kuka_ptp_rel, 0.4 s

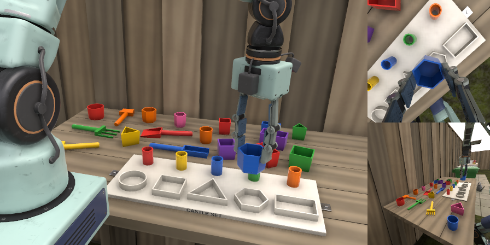R joints 6 29 -57 113 31 54 -48, 302 -335 895, 2 1 -100, -51 -86 -1, 53. Torso joints 277. Base. Camera -315 -345 1202, 89 23 -39, 26 -97 1

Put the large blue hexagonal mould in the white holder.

PTP_REL {A1 2.47, A2 0.12, A3 0.81, A4 1.80, A5 0.65, A6 -1.84, A7 -3.28}
GRIP(49.8)
